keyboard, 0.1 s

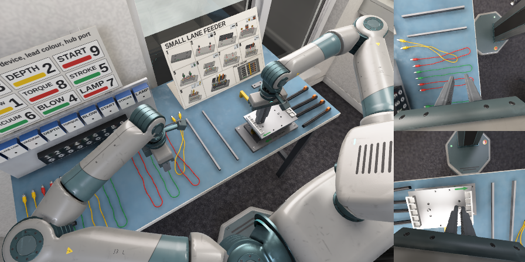R 229 808 545, 0 100 0, -96 0 -27, 9. L -143 736 326, 0 100 0, 50 0 -87, 32. Base. Camera 1775, -4 85 52, 100 4 0

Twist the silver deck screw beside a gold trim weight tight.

R> d1 s1 e12 x8
